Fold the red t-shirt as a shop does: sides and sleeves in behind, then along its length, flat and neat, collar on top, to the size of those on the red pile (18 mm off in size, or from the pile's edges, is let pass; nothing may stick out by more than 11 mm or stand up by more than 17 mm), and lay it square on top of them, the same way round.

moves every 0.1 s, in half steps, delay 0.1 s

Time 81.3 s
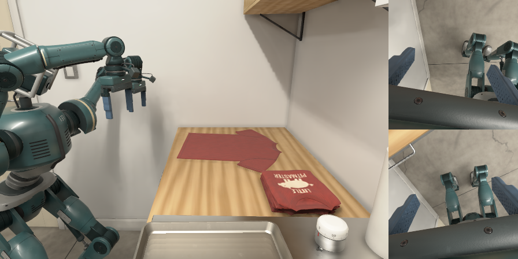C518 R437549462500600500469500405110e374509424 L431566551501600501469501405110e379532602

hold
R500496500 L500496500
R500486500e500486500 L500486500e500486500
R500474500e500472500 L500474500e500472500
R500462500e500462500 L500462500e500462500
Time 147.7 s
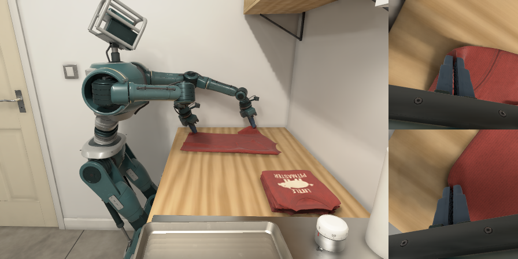C518 R502615601535587534569501428003e491541512 L588608607539591511526500403004e495541615

R498492493 L497476480499508502500
R498492493 L497476480499508502500
R499490491502500501500 L498474478499510502500
R499490491 L498476478500510500500
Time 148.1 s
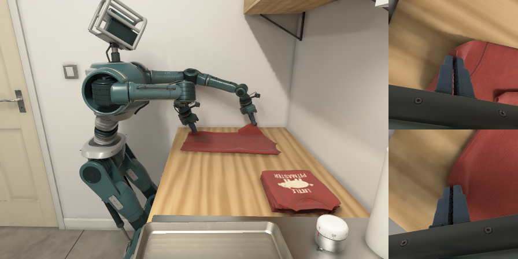C518 R502613600534587534569501427003e491540511 L588603603539592508520500402004e495537616

R499490491501500503500 L497478475500510500500
R499492491 L497476475499508502500
R499492491 L497476473499510502500
R499492491 L498476471500510500500e500480494
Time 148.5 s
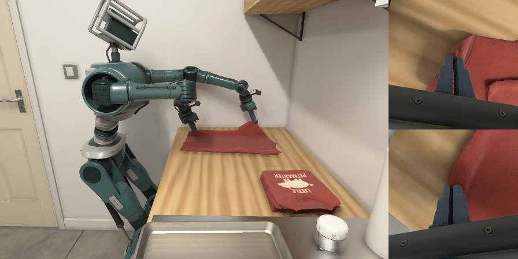C518 R502611598533587535569503428003e492539508 L587598598539592505513500401004e495533616

R500490489 L496476471500510500500e500478494
R498490489501500503500 L494478470500510500500
R498492489 L495478468500510500500
R498492489 L495478468499512502500
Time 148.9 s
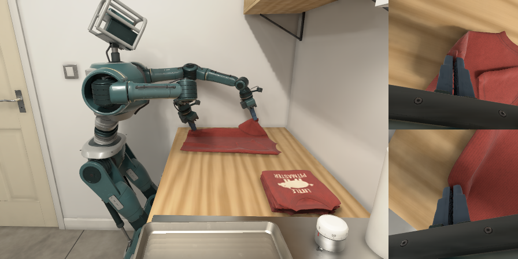C518 R501609596533588536569504428003e493537506 L586593591539592502506500400004e495529615

R499492487 L496476466499512502500
R499492487501500503500 L497478463500512500500
R499492487 L496480460501512498500
R497494484 L494484459500510500500
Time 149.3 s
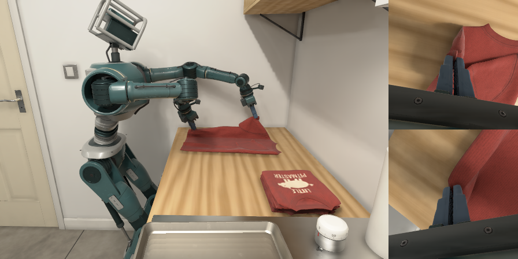C518 R501607593532588536569505427003e493536503 L585588584539592498497500400004e495527613

R497496484 L495490457500510500500
R499500485499500502500 L495502457500512500500
R500502489 L496510466499510497500
R500502496 L497508484
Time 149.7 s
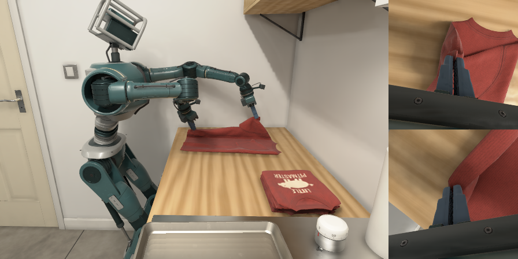C518 R501607590531588536569506428003e494535499 L584587575539592495489500401004e496527610

L499502497500500500500
R500502500502500501500
hold
hold
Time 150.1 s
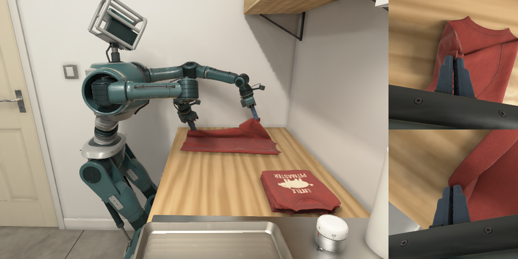C518 R501607589531588537569506428003e494536498 L583587574539592495488500401004e496527610

hold
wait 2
R498498495499506502500 L497504484501504498500
R496498488501512503500 L496508471500510496500e503496493
R497500486502514505500 L494514464500512496500
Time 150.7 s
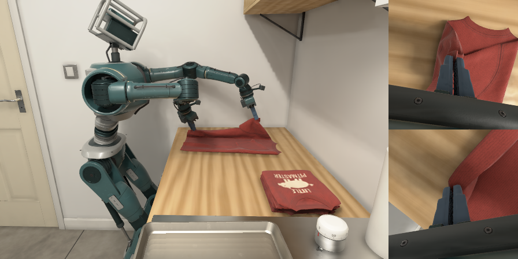C518 R500607589531588536568507427003e494536498 L583587573540592495487500401004e496527610

R499506487500516506500 L496516466499510497500
R498508489500516506500 L496522466500510500500
R498508489500516506500 L497522469501512498500
R499508487500514506500 L495520468499512497500
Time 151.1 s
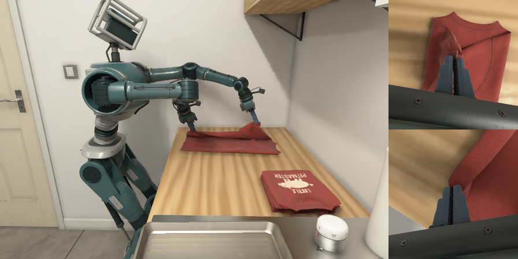C518 R500608586531589533559510420003e494536497 L582591566541591491479500402004e496528607

R498508489500514506500 L496522471499510497500
R498508489500514506500 L497522473499510497500
R500508489502514507500 L497522473499510497500
R500508489502514507500 L495522474499510497500
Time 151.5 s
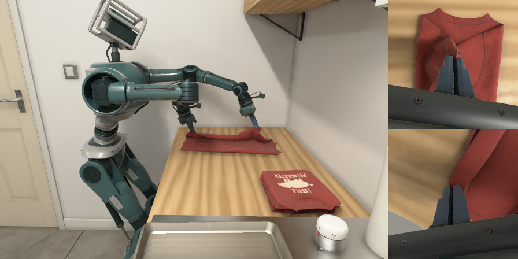C518 R499610584531590530549512414003e494538496 L581596559542590488472500404004e496531605

R499508491500514506500 L497524475499510497500
R497508492500512506500 L498522476499510497500
R498508493502512507500 L498522478499508497500
R499508491502512507500 L496522477499508497500
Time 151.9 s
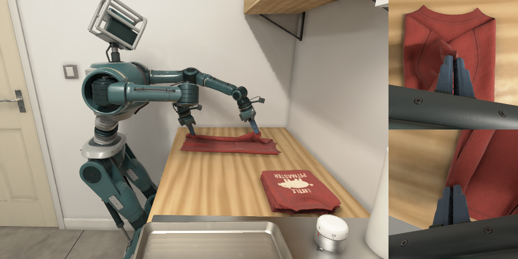C518 R499611582529591528540515409003e494540495 L581600554542589484465500406004e496535603

R499508491500512506500 L497522480499508497500
R499508491500510504500 L496524482499508497500
R500508494502510505500 L498524482499508497500
R500508494502510505500 L497522484499506497500
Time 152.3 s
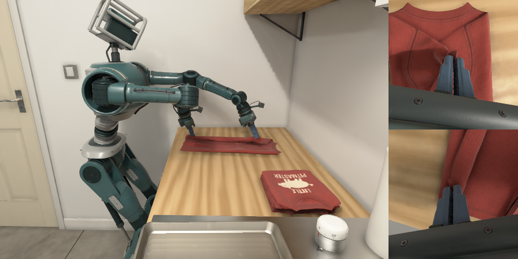C518 R499613580527592526531517407003e494541494 L580605550543588481459500409004e496538601

R500506494500508504500 L497522484499506497500e500512489
R500506496500508504500 L499522487499506497500e497508490
R500508496500508504500 L498522489499506497500
R500508496500506504500 L499520491500506500500
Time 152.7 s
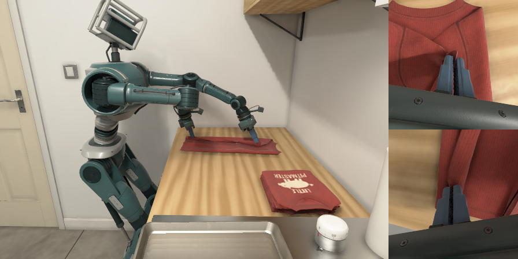C518 R499615579526593526524520405003e494543493 L579610546544587478455500411004e496541598

R499508497500506504500 L499518491500506500500
R499506497502506505500 L499516491
R499504497501506503500 L498516493499504497500
hold
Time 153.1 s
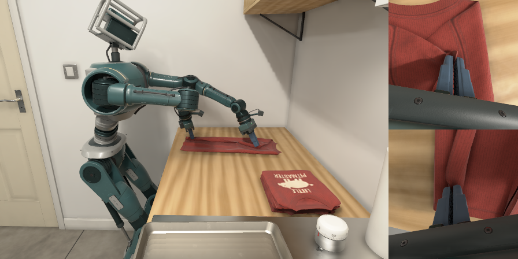C518 R499616578524594525519521404003e494544492 L579614545543587476452500412004e495544596

R500502500
L500502500
L500502500
hold
R499496502
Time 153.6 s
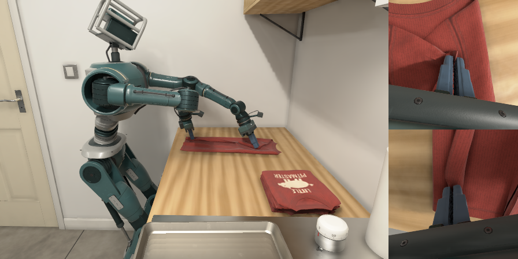C518 R499617578524594525518521404003e494545492 L579615544544586476451500413004e495545597

R501492503
R500488504
R502488507
R502488507
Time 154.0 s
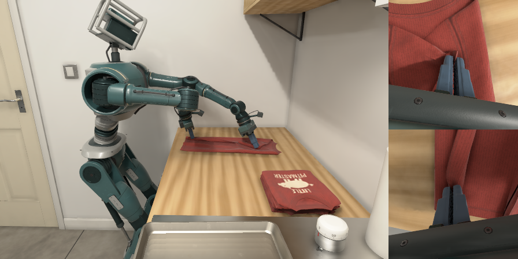C518 R499615578524594525518521404003e494544492 L579615544544586476451500413004e495545597

R503488508
R503488510
R504488512
R503490514
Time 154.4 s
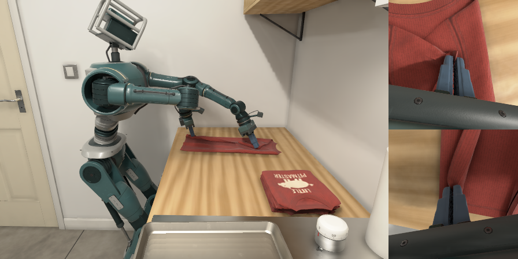C518 R499612580524594525518521404003e494543494 L579615544544586476451500413004e495545597

R504490517
R505492521
R504492523
R504494518
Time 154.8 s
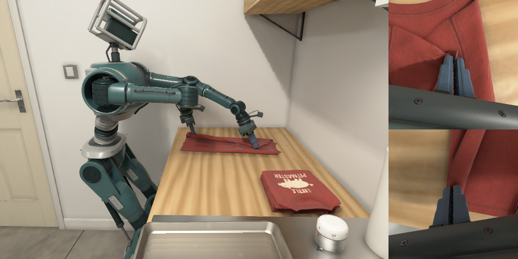C518 R500610584524594525518521404003e494542497 L579615544544586476451500413004e495545597

R502498511
R501504503
R498510495
R497516490
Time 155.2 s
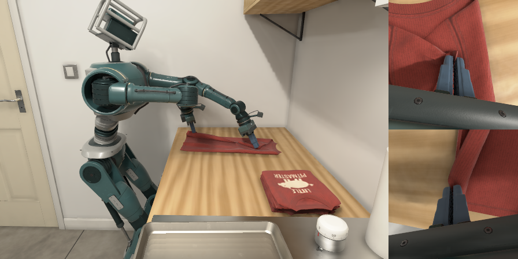C518 R501610586524594525518521404003e494542499 L579615544544586476451500413004e495545597

R495518490
R495518490
R497516490
R497512490
